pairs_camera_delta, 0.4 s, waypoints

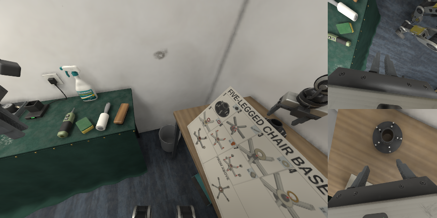R 514 37 475, 16 53 83, 78 45 -44, 76. L -360 52 268, 1 69 72, 46 64 -62, 14. Base. Head 0 46. Camera 530, 0 -69 -72

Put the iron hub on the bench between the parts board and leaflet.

R: position x=+85 y=+22 z=+84 rotation rx=+5.4 ry=+7.3 rz=+0.9 | L: position x=+0 y=+0 z=+0 | base forward=+0 left=+0 turn_left=+0.0
